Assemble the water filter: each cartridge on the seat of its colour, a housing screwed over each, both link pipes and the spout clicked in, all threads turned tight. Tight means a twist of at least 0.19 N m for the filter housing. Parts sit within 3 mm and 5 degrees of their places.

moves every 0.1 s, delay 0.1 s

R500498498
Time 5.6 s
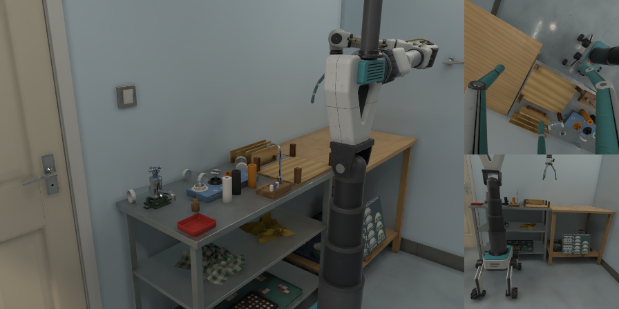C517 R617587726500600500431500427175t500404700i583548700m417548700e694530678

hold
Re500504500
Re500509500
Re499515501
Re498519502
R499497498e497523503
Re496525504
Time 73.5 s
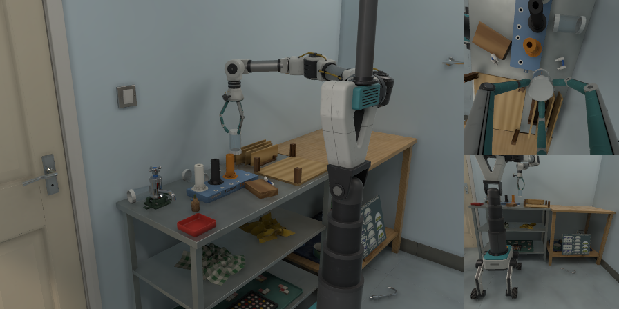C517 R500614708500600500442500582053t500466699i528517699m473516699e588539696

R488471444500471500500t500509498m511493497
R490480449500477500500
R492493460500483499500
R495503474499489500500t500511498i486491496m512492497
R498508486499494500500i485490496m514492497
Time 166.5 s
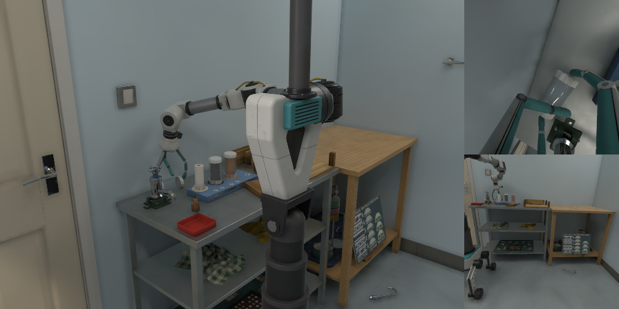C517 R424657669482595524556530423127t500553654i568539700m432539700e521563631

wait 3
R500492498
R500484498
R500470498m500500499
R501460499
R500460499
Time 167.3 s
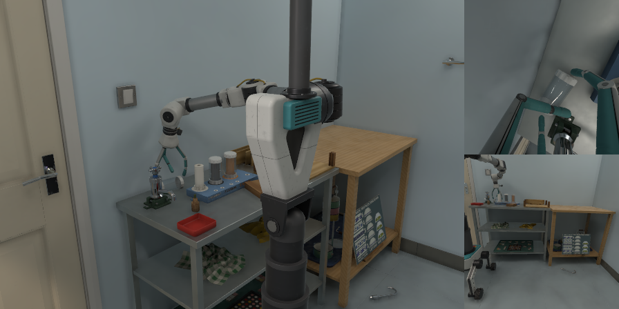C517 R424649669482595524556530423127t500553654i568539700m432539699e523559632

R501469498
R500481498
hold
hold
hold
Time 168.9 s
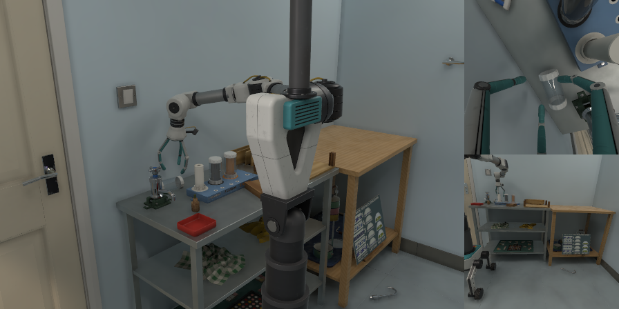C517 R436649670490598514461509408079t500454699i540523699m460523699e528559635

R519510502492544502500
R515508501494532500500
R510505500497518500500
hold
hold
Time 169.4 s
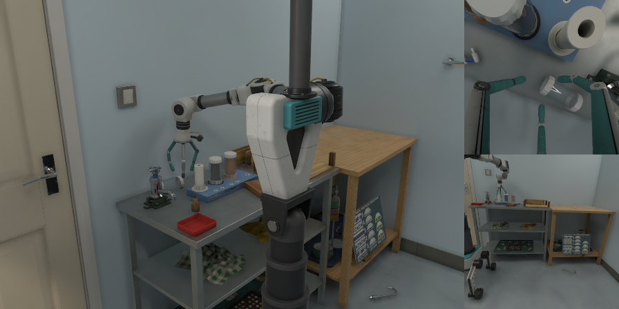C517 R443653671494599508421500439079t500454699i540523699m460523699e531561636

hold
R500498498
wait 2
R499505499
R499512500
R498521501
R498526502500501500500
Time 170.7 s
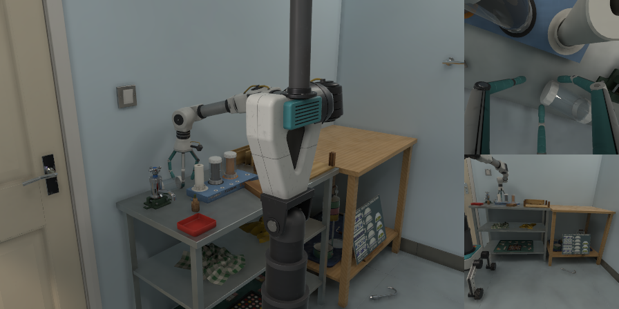C517 R442664672494599508420500440079t500454699i540523699m460523699e527568633

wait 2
Ri497498500m503498500
hold
Ri497498500m503498500
Ri497498500m503498500
Rm503498500
Ri497499500m503499500
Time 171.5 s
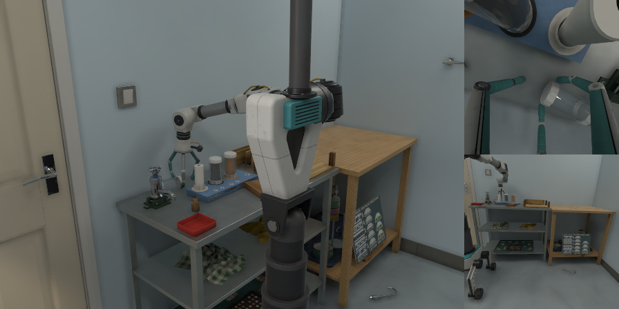C517 R442664672494599508420500440073t500454699i536520699m464520699e527568633

Ri497499500m503499500
Rm503499500
Ri498498500m503498500
hold
Rm503498500
Ri497500500m503499500
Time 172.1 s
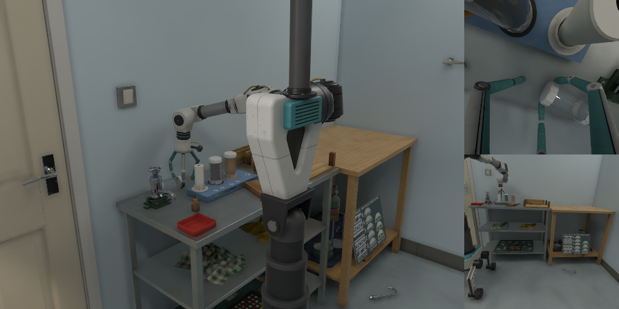C517 R442664672494599508420500440069t500454699i535519699m467518700e527568633

Rm504499500
Ri496501500m504500500
R500496498m505500499
R500492498500499499500
R502485499500498499500
R506478501500497499500
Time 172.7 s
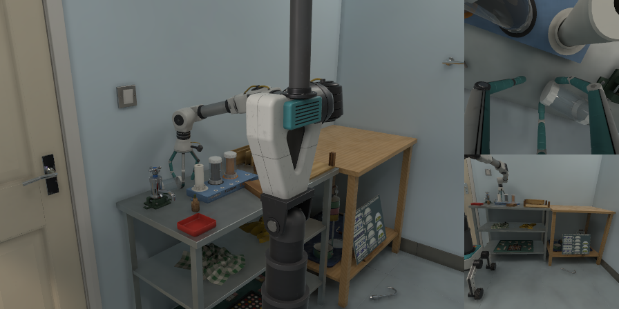C517 R442663672494599508420500440069t500454699i535520700m468519699e527567633

R513474505499497499500
R520473508498498499500
R525475510497499498500
R527476512497499498500
R528478511496500497500
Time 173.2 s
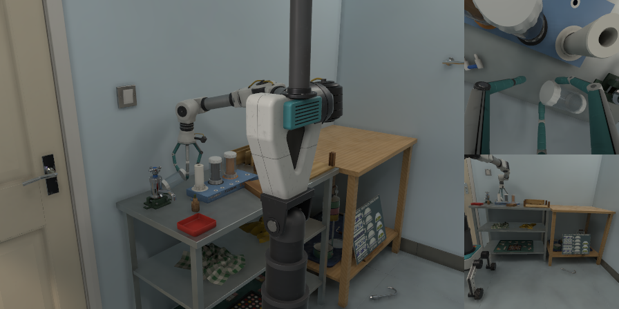C517 R449653675495600506422500438069t500454699i535520700m468519699e534561637

R529479511496501497500
R522480506496502497500
R510483499497503497500
R496487490
R483492483499502498500
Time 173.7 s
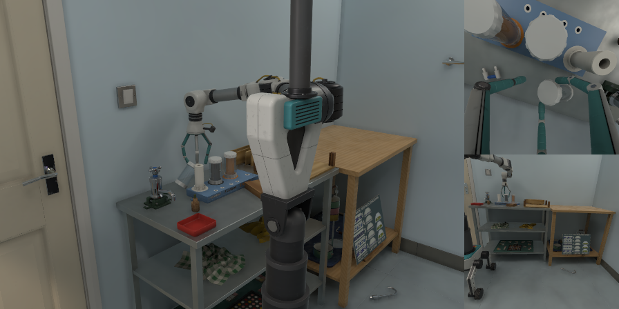C517 R458646678499600501421500439069t500454699i535520700m468519699e537558638

R476495479
R475498479
R478500482
R483502486
R488502489
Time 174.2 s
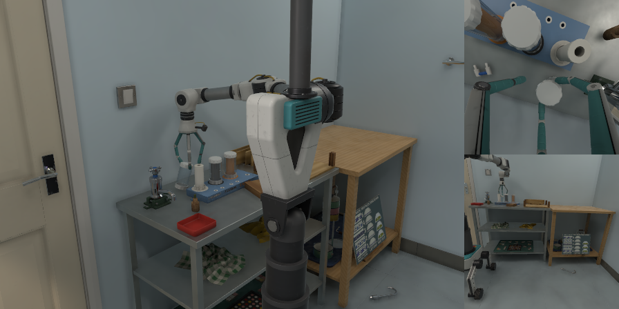C517 R449645671501600500420501440069t500454699i535520700m468519699e529558635

R492502492
R495501494
hold
hold
hold
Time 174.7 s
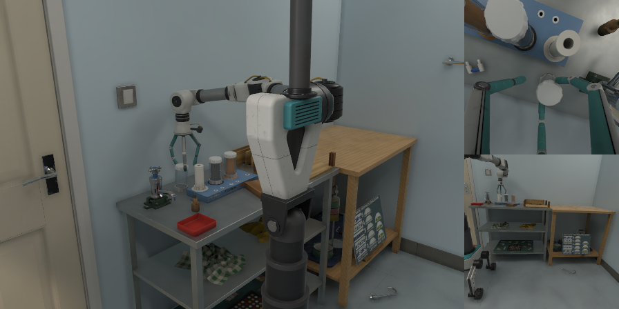C517 R446645669501600500420501440069t500454699i535520700m468519699e527559634

Ri497499500m503500500
Ri499500500m501500500
Ri501500500m499500500
Rt500498500i501501500m499501500
Ri501501500m499501500
Rt500501500
R500499498t500503500
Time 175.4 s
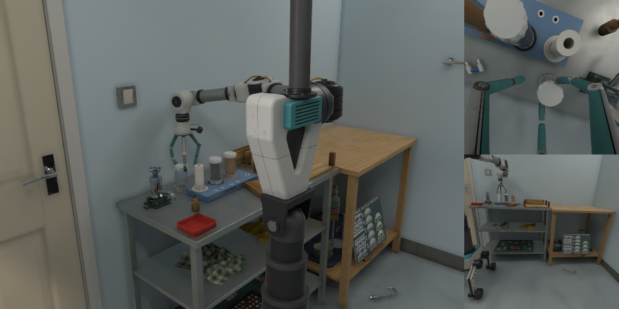C517 R446646669501600500420501440073t500453699i536521700m466520699e528559634

R496498495
R492497493t500501500
R489496490
R489496490
R492497492
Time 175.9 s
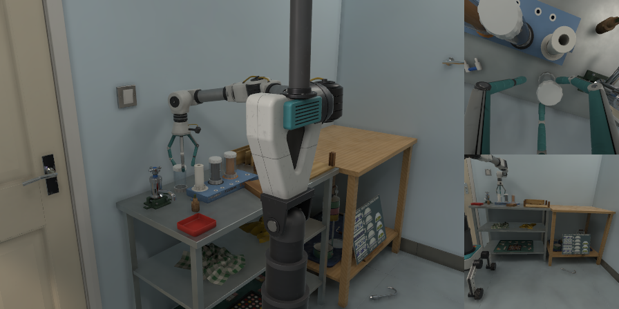C517 R443645667501600500420501440071t500455699i536521700m466520699e525559633

hold
hold
Ri503501500m496502500
hold
Rm496502500
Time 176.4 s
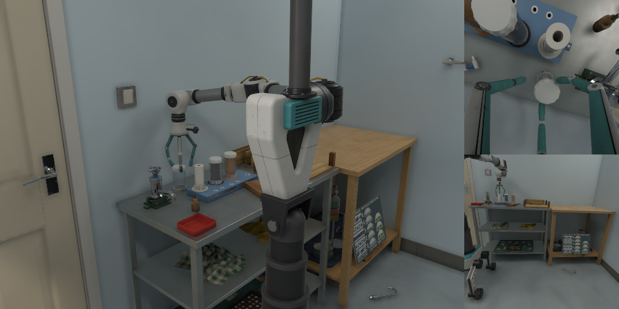C517 R442645666501600500420501440074t500455699i538522700m464521699e524559633

hold
hold
R499499496500500501500
R497499493
R495499492
R494499491
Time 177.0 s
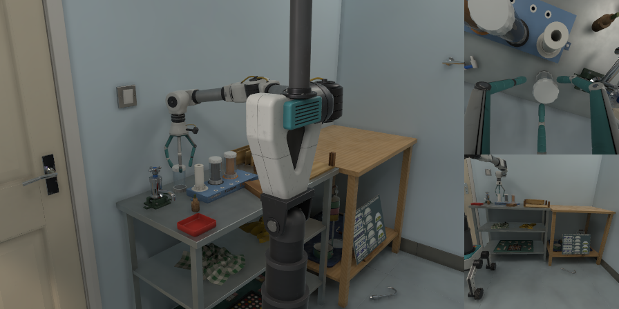C517 R441645665500600500420500440076t500455699i539522700m462522699e524559633

hold
hold
hold
hold
R500498498t500506500i495497500m504497500
Rt500511500i490494500m509494500
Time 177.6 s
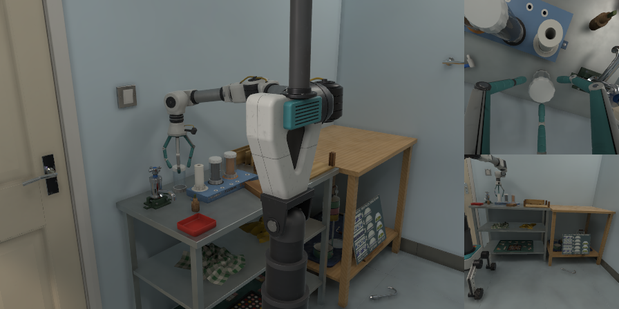C517 R440645664500600500420500440075t500456700i538522700m462522699e523559632

Rt500503500i495497499m504497500
Rt500508499i489494498m511494499
Rt500503500i498498500m502499500
Rt500504500i496498500m504498500
Rt500506499i491495498m509495498
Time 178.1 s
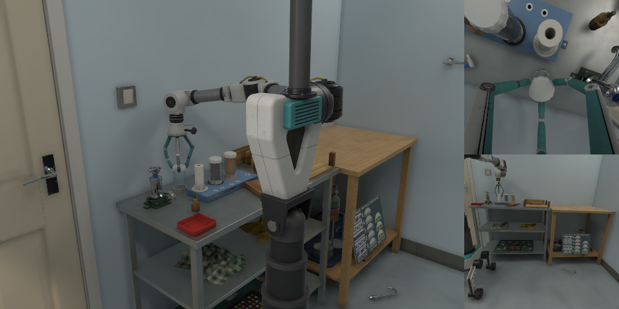C517 R440645664500600500420500440055t500466699i529517699m470517699e523559632

Rt500512497i484491496m516491496
Ri484491496m516491496
Rm515492496
R500495498500499499500t500509498i487492496m513492496
R500489498500498499500t500508498i488492497m512493497
R500478498500488500500
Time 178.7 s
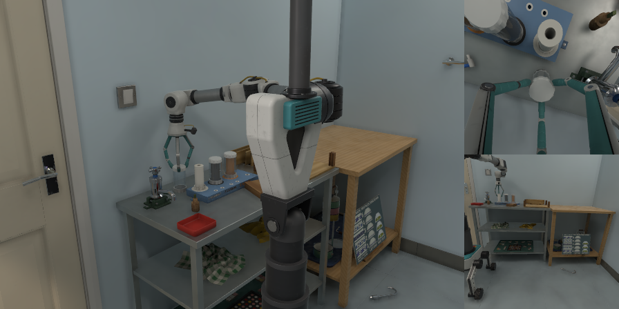C517 R440645664500600500420500440052t500467699i528516699m472516699e523559632

R501465498500474500500i487493497m513493497
R503455497500459501500t500511498i485492496m514492496
R504452496500447500500m515492496
R506453495500441500500i484491496
R507456495500438500500
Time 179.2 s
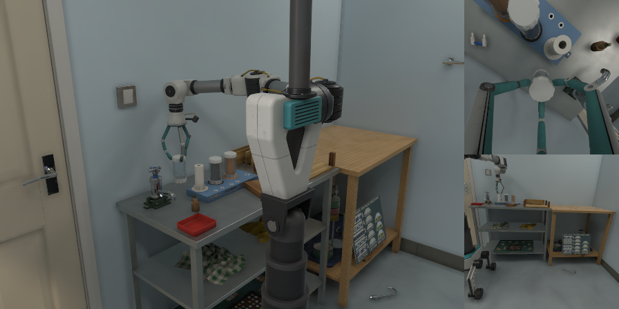C517 R441630663500600500457500410052t500467699i528516699m472516699e526551633

R509459493500437500500
R511461492500436500500
R515464490500436500500
R518466488500436500500
R523471485500437500500e527485508
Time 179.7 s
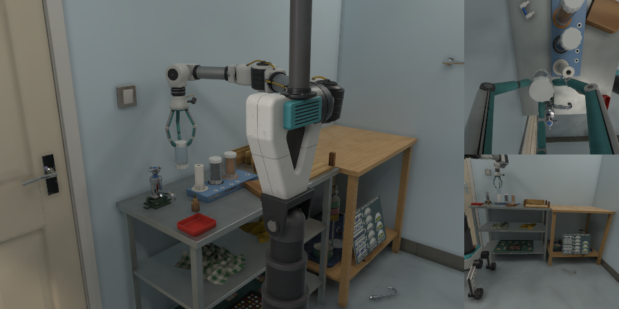C517 R445614661500600500545500410052t500467699i527516699m472516699e532544636

R529476482500437500500
R534482479500438500500
R537486476500441500500
R534493478500451500500
R526501483500464500500
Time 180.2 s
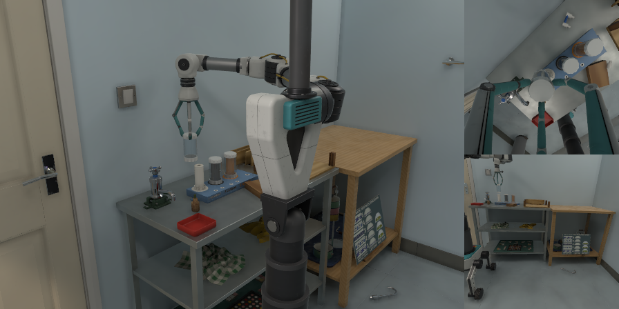C517 R458606653499600500597501477052t500467699i527516699m472516699e548540640

R516505489500478499500
hold
hold
R501500497499499500500
hold
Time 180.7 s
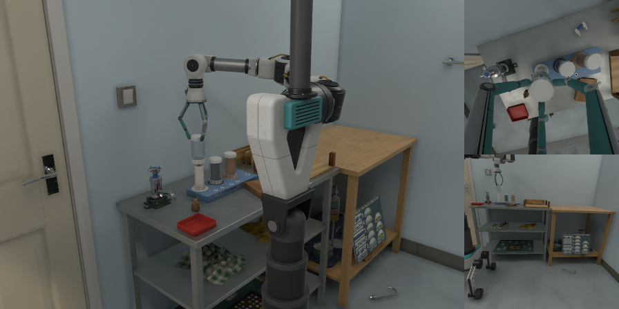C517 R463608650500600500600500503052t500467699i527516699m472516699e552541641

R501499498500500500500
hold
hold
hold
R499502500501500500500
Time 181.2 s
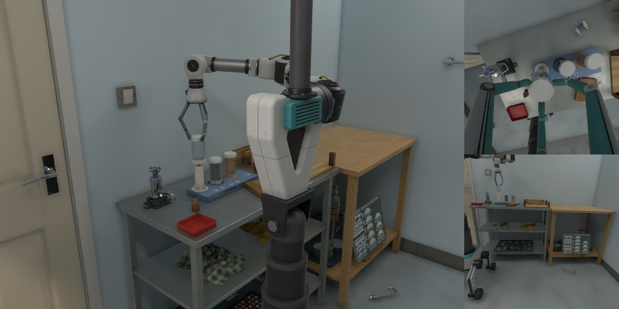C517 R463608650500600500600500503052t500467699i527516699m472516699e552541641

R499508501502500500500
R499517500
R500526499
R500534499
R500538499
